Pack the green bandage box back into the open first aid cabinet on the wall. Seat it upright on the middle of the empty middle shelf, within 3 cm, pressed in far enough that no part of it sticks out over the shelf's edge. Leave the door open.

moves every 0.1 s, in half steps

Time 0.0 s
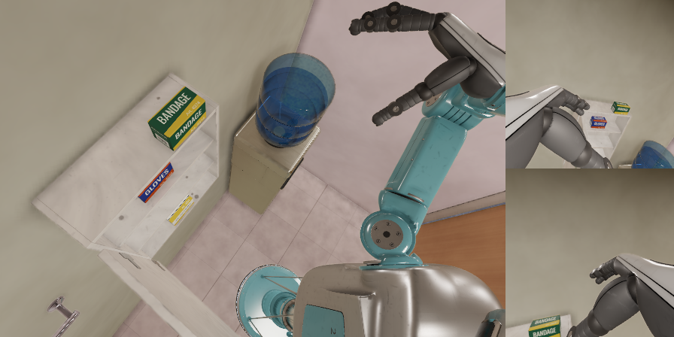C568 R546573312416554494469462587096t515488623i521606624m504606625e616614333 L508581191536550579589508455096t515512623i521394624m504394625e521626112

hold
Rt500499499i500502499
Rt500492497i500509496m500505498
Rt498485492i500520489m500514492
Rt499480487i500522484m500520486
Rt500483487i500517487m500514489
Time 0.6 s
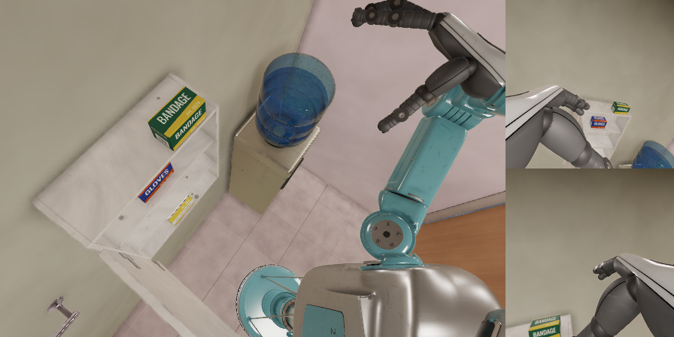C568 R546573312416554494469462587096t514474616i521621617m504619618e616614333 L508581191536550579589508455096t515512623i521394624m504394625e521626112

Rt500490491i500510489m500511490
Rt501495495i500504495
Rt501498497m500504497
hold
R496502500505496498500
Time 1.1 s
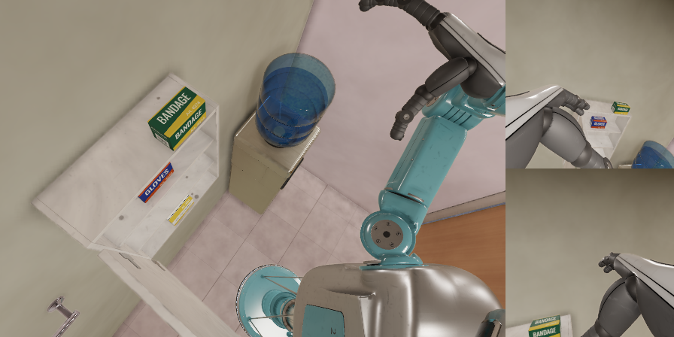C568 R546573312416554494469462587096t515464606i521630607m504630608e616614333 L508581191536550579589508455096t515512623i521394624m504394625e521626112

R489508499512492493500
R479516501523484484500
R469522501535476477500
R461528499544468472500
R458532500549466472500
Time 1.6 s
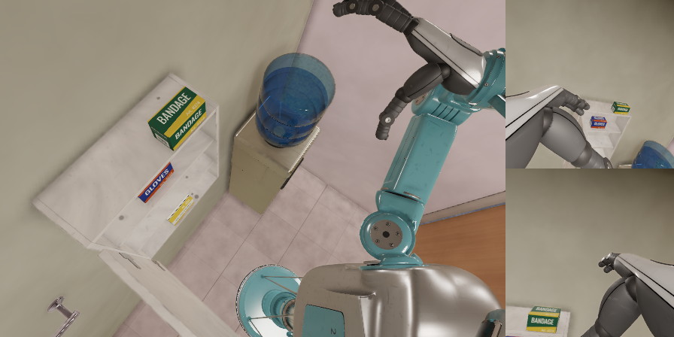C568 R540578312427568496449449569096t515463606i521630607m504630608e610616336 L508581191536550579589508455096t515512623i521394624m504394625e521626112

R458534500548464474500
R457534497547462476500
R456536495546462477500
R456538495547460480500
R453538496548460483500
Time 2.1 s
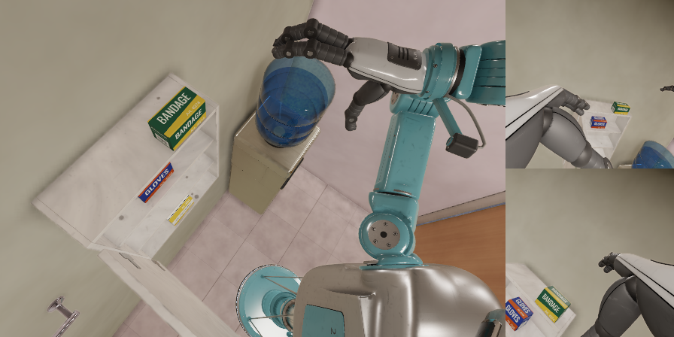C568 R529587311443582507421443522096t515463606i521630607m504630608e600620341 L508581191535550579589508455096t515512623i521394624m504394625e521626112

R453540496547458485500
R452544495546458486500
R452546495546458486500
R449548496546456491500
R448550498547456493500
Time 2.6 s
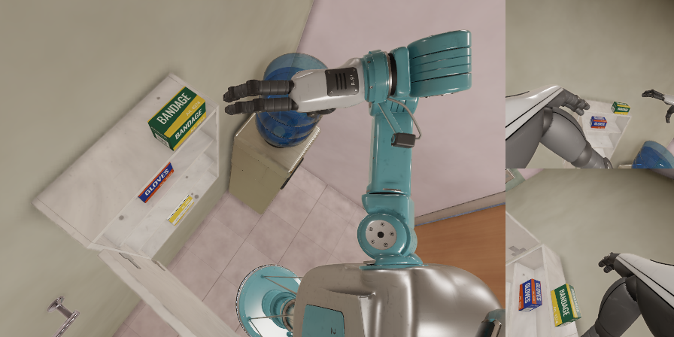C568 R517599311448583521416456467096t515463606i521630607m504630608e589626344 L508581191535550579589508455096t515512623i521394624m504394625e521626112

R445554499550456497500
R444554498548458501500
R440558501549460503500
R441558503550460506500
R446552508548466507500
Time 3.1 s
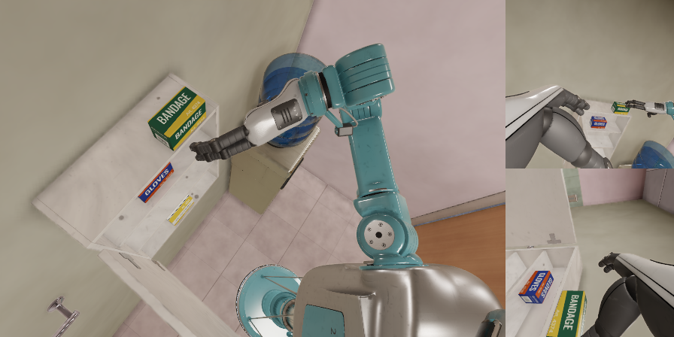C568 R501613312437570534437481424096t515463606i521630607m504630608e576639345 L508581191535550579589508455096t515512623i521394624m504394625e521626112

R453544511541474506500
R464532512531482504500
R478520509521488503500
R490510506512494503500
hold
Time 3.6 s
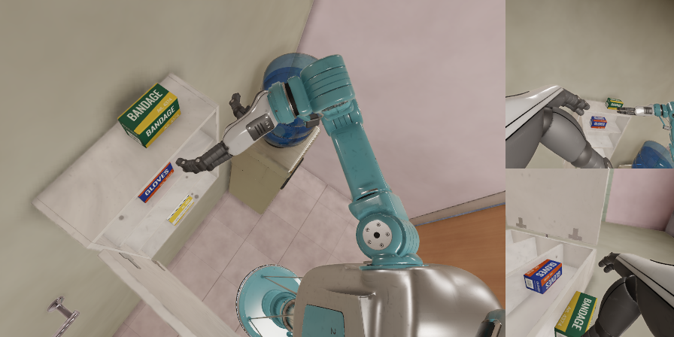C568 R492621314429558540451499413096t515463606i521630607m504630608e569647344 L508581191536550579589508455096t515512623i521394624m504394625e521626112

hold
R499500502t500501501i500500501m500499501
R494500499t500505505i500495504m500495504
R487500499i500495505
R475502497t500504504i500494505m500495504
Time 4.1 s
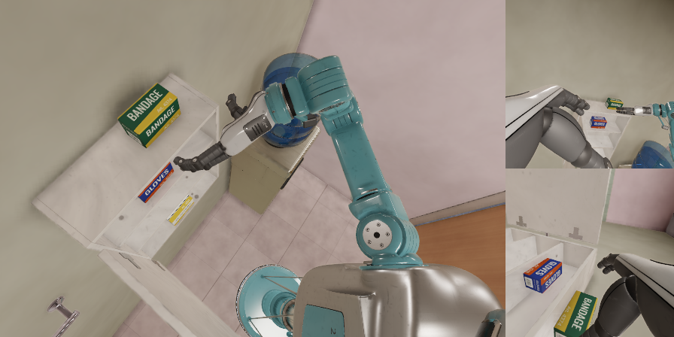C568 R491621314429557540451500413096t515467610i521626610m504626611e570646344 L508581191536550579589508455096t515512623i521394624m504394625e521626112

R461506499t500503503i500495504m500495504e516464503 Le499500502
R449508505500502500500t500503502i500496503e485484499
R440510510t500503502e445516490
R435514516t500501501m501500500e441526485
R440516525t500502501i500497502m500499501
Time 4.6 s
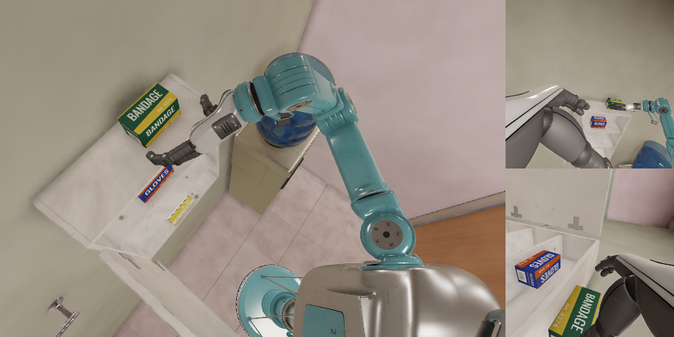C568 R478623316429558541450500413096t515471613i521621614m504622615e564645343 L508581191536550579589508455096t515512623i521394624m504394625e521627113

R453514529t499500500i500499500m500500501
R466512526t500502501i500498501m500498501
R478508518t500501500i500501499m500500499
R486504511t500501500m500500499
R493502506m500501500
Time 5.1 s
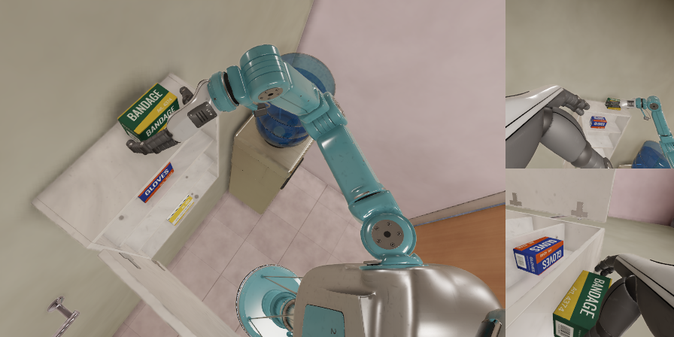C568 R469626322429557541450500413096t515474615i521620615m504621615e559647341 L508581191535550579589508455096t515512623i521394624m504394625e521627113

Rt500498499
R500500500
hold
Rt501500500
Rt495503502m500497503
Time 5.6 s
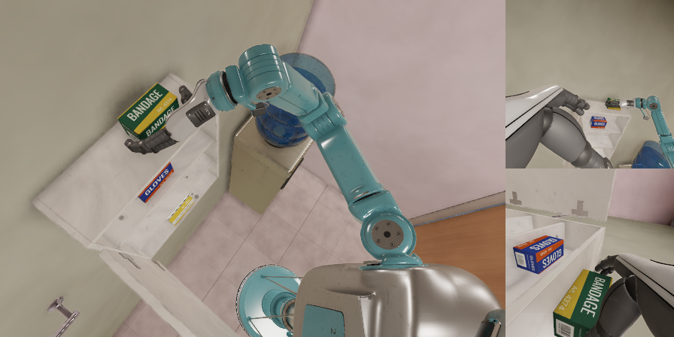C568 R469626322429557541450500413096t515473614i521620614m504621616e559647341 L508581191536550579589508455096t515512623i521394624m504394625e521627113

Rt496509505m500492502
Rt496511506m499492503
Rt496511505m497497503
Rt496516506m498492502
Rt495514504m499492502
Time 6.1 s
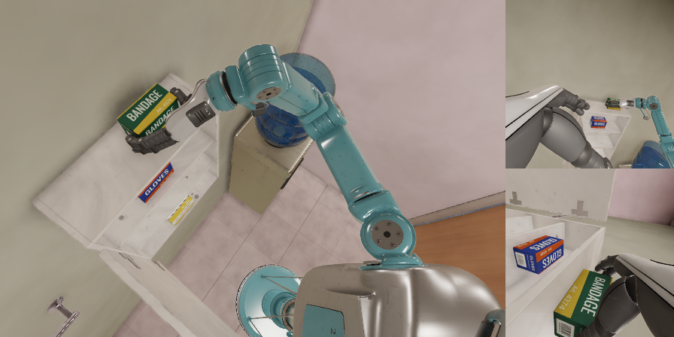C568 R469626322429557541450500413096t507490622i521620614m502611620e559647341 L508581191536550579589508455096t515512623i521394624m504394625e521627113

Rt493514503m501491502
Rt491515502m501492501
Rt491515501
Rt493515501m501491501
Rt496516501
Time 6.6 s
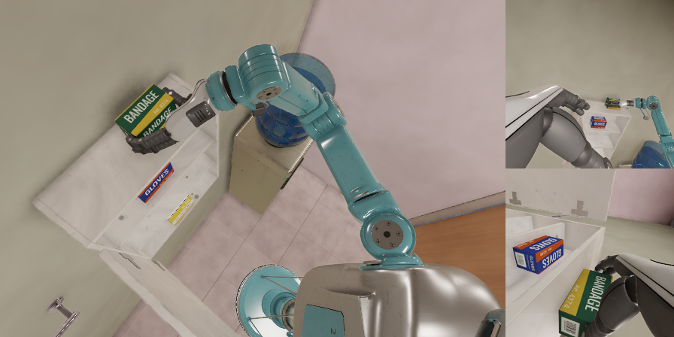C568 R469626322429557541450500413096t495501623i521620614m502613620e559647341 L508581191536550579589508455096t515512623i521394624m504394625e521627113

Rt499515502
Rt501515502
R500500500
R503492499
R507482494
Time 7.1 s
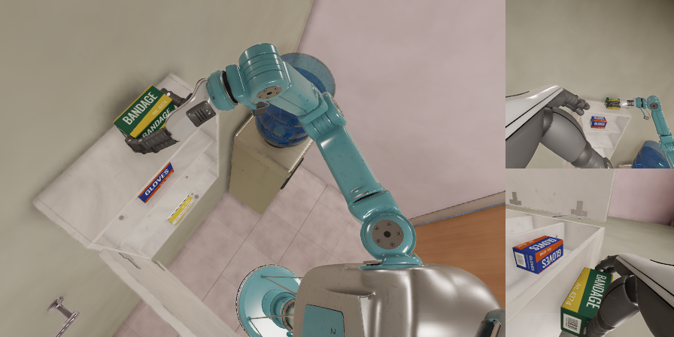C568 R469625322429557541450500413096t495505624i521621614m503617619e558647341 L508581191536550579589508455096t515512623i521394624m504394625e521627113

R521472483
R538468471
R559478455
R574492442
R581508436500498500500
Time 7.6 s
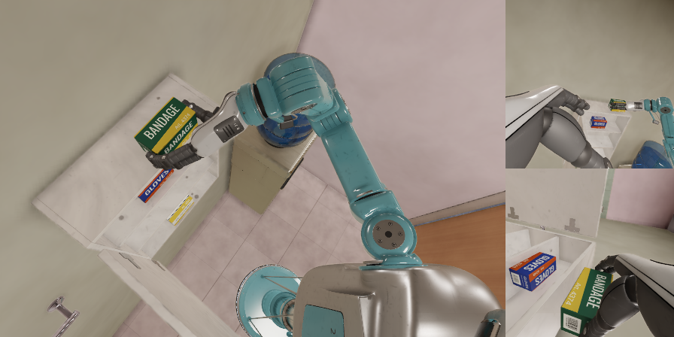C568 R483620311429557541450500413096t495506624i521621614m503617619e561644342 L508581191536550579589508455096t515512623i521394624m504394625e521627113

R575516438500496500500e577466520
R552526451501494498500e609438518
R529536472e615430510
R517540482498494499500e593448500
R516538485e569468495
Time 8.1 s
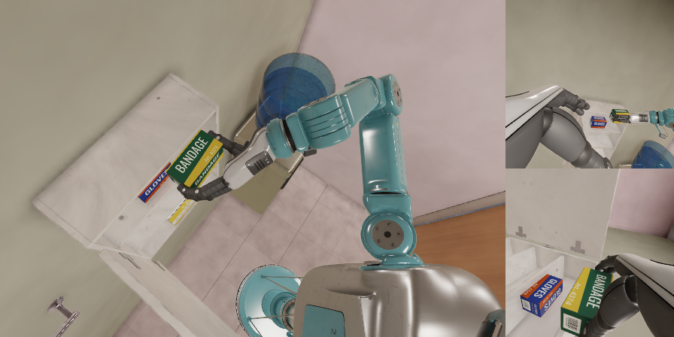C568 R493628301427557539453501411096t495506624i521621614m503617619e585632345 L508581191536550579589508455096t515512623i521394624m504394625e521627113

R511546485498492499500
R504574486498488499500
R499594488498486499500
R498604490500484500500
R495604491500484500500
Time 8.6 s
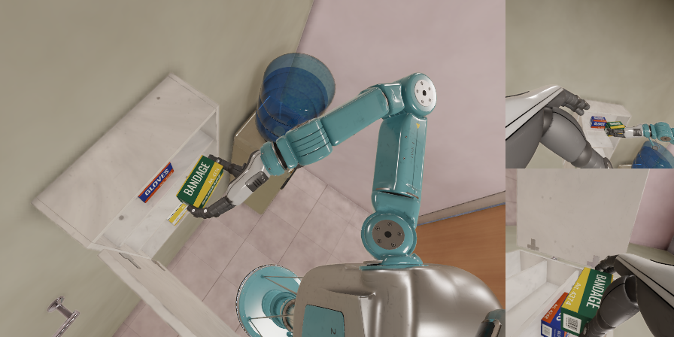C568 R494650298424557530464500407096t495506624i521621614m503617619e599626342 L508581191536550579589508455096t515512623i521394624m504394625e521626113

R494604490500486500500
R492604489500490500500
R493604488500494500500
R493604486
R491604487500502500500
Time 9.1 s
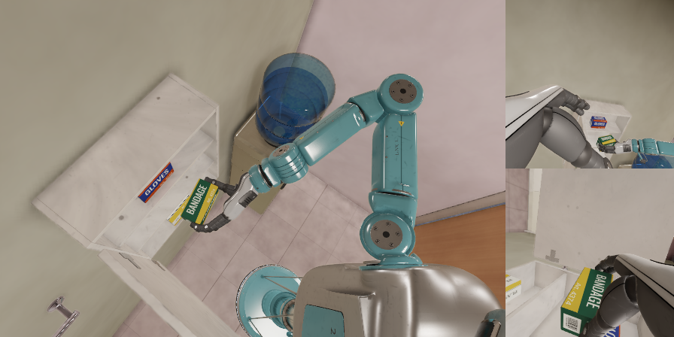C568 R492678295422557525469500405096t495506624i521621614m503617619e595630344 L508581191536550579589508455096t515512623i521394624m504394625e521626113

R485600489500506500500
R477590493500508500500
R471572500500508500500
R472544507501508498500
R481520509
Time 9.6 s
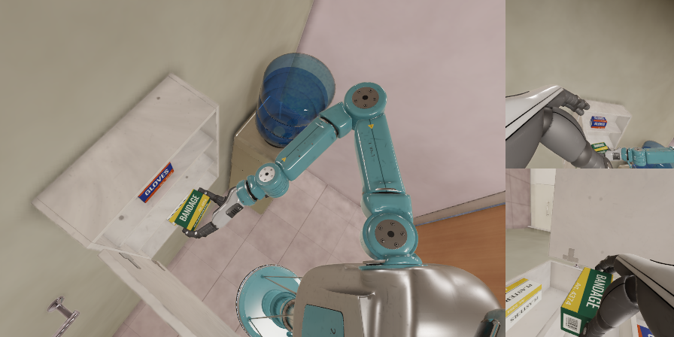C568 R485696295424558530463500407096t495506624i521621614m503617619e583641345 L508581191536550579589508455096t515512623i521394624m504394625e521626113

R491506505
hold
hold
hold
R494500504499502502500
R488500507
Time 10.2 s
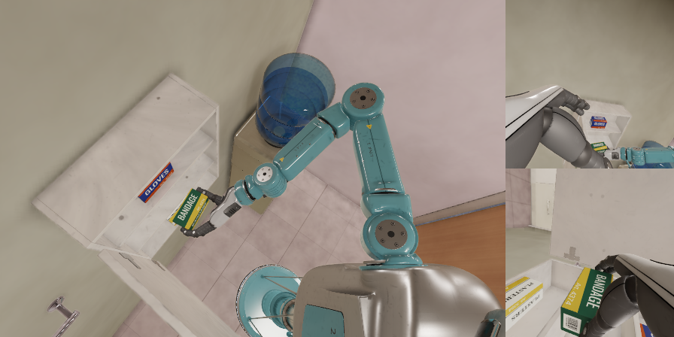C568 R484696295424557530463500407096t495506624i521621614m503617619e582642345 L508581191536550579589508455096t515512623i521394624m504394625e521627113

R477502516499506502500
R467502522497508501500
R455502530496510500500
R445502536495512502500
R442502539496512503500
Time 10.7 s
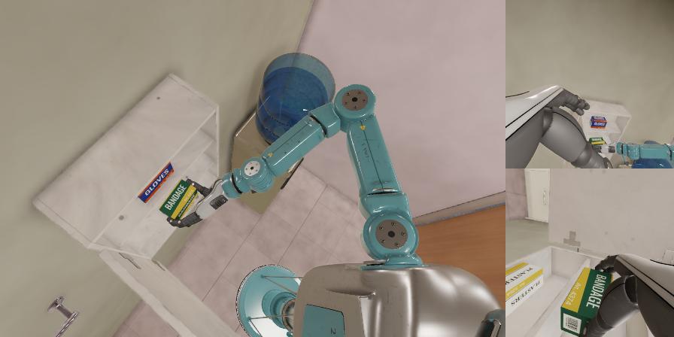C568 R475697302426558534456497410096t495506624i521621614m503617619e576644345 L508581191536550579589508455096t515512623i521394624m504394625e521627113

R445504538496510503500
R454506532
R467510522
R480512515
R489516508
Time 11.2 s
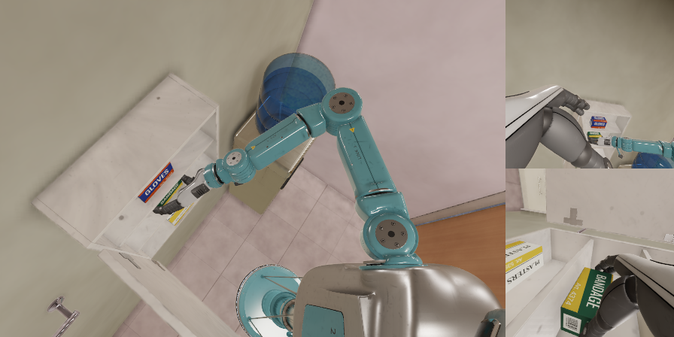C568 R464699309427557537452495412096t495506624i521621614m503617619e570646344 L508581191535550579589508455096t515512623i521394624m504394625e521626113

R494514504
R497510501
R499506502
hold
hold
Rt500508501m500489502
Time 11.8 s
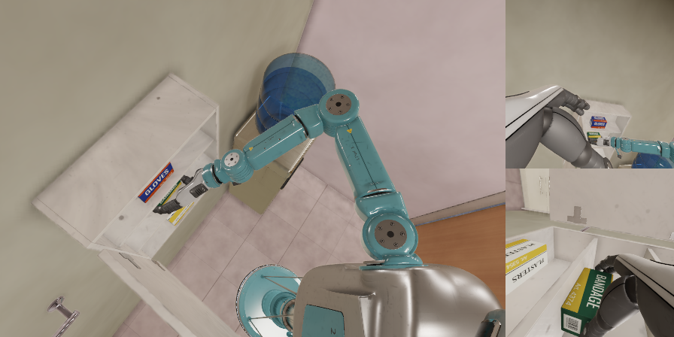C568 R463701310427557537452495412096t495506624i521621614m503617619e569647344 L508581191536550579589508455096t515512623i521394624m504394625e521627113

Rt500503500m500496501
Rt500499500i500501500m500501500
Ri500502499m500501499
Rt500498500i500502498m500501499
Rt500499500i500503497m500501498
Rt503492498i500506495m500504496
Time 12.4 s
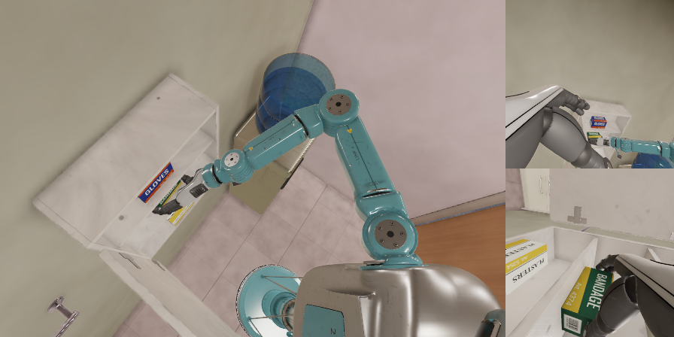C568 R463701310427557537452495412096t495503623i521624612m503621617e569647344 L508581191536550579589508455096t515512623i521394624m504394625e521627113

Rt510476493i500506495m501509491
Rt514465486i500505496m501511490
Rt511473489m501507494
Rt513486492m500501499
Rt508496498m500497503
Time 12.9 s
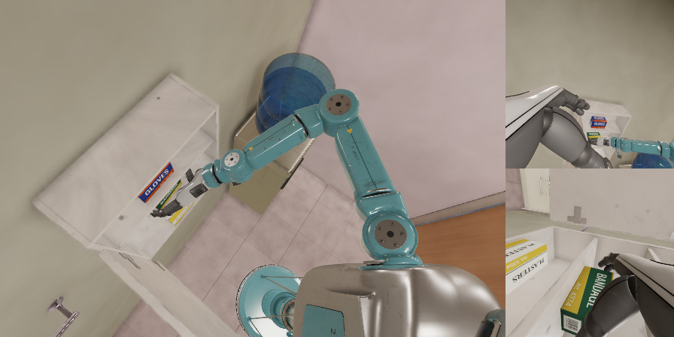C568 R463701310427557537452495412096t513467612i521630607m504630608e569647344 L508581191536550579589508455096t515512623i521394624m504394625e521627113

Rt504499498m500496504
Rt499500499
Rt500500499i500499501
Ri500497502
Ri500496503
hold
R501500498
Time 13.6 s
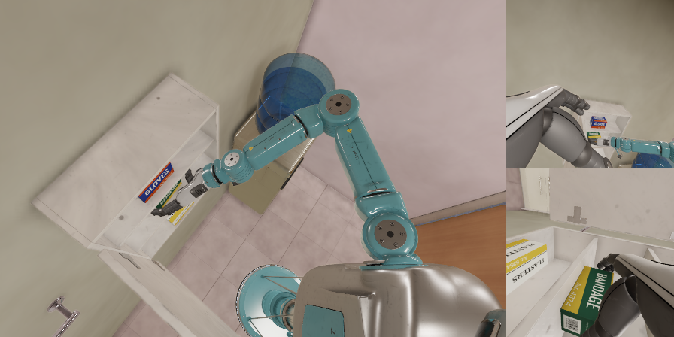C568 R463701310427557537452495412096t515467610i521626610m504627611e569647344 L508581191536550579589508455096t515512623i521394624m504394625e521627113

R504500495
R511498492
R522496486
R535494477
R548490468
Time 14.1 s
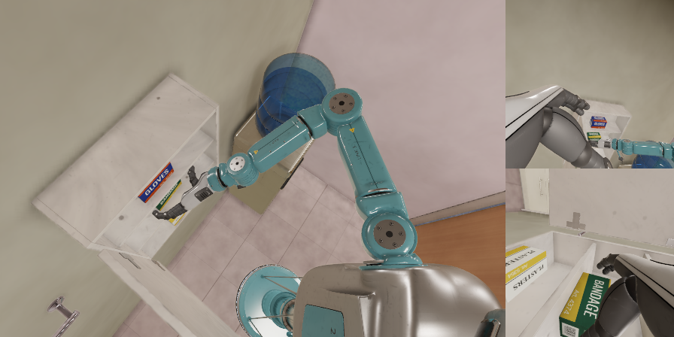C568 R468701307427557537452495412096t515467610i521626610m504627611e572646344 L508581191536550579589508455096t515512623i521394624m504394625e521627113

R556488460
R562488458
R560490457
R552490465
R541494473
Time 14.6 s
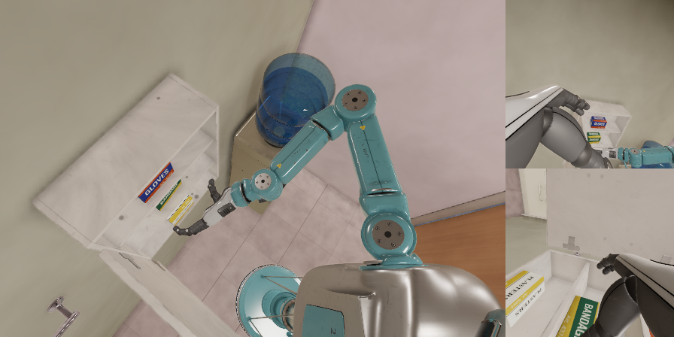C568 R483698297427557537452495413096t515467610i521626610m504627611e579643345 L508581191536550579589508455096t515512623i521394624m504394625e521627113

R527496480
R517498488
R507498494
hold
hold
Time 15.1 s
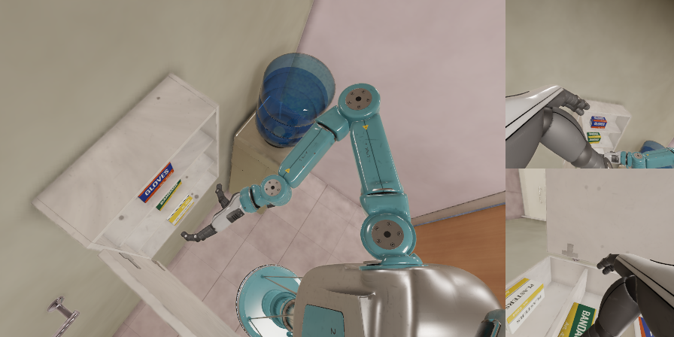C568 R487697294427557537452495412096t515467610i521626610m504627611e580642345 L508581191536550579589508455096t515512623i521394624m504394625e521627113

hold
hold
hold
hold
hold
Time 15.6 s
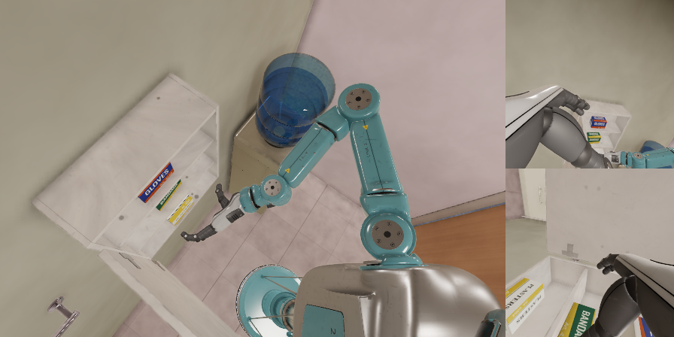C568 R487697294427557537452495412096t515467610i521626610m504627611e580642345 L508581191536550579589508455096t515512623i521394624m504394625e521627113

hold
hold
hold
hold
hold
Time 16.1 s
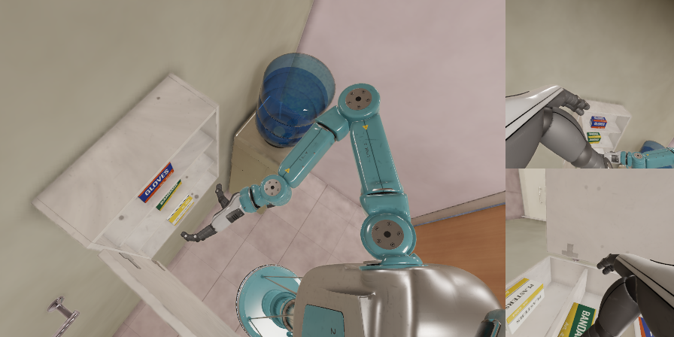C568 R487697294427557537452495412096t515467610i521626610m504627611e580642345 L508581191536550579589508455096t515512623i521394624m504394625e521627113

done
